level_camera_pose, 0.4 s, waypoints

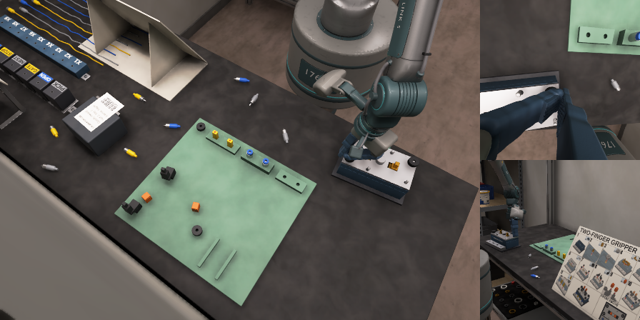R 258 726 425, -9 99 10, -65 -14 74, 0. Base. Camera 810, -1 87 49, 100 1 0
R565681356491599510435486574000 B500500500

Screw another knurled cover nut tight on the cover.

R565679356490599510435486574033
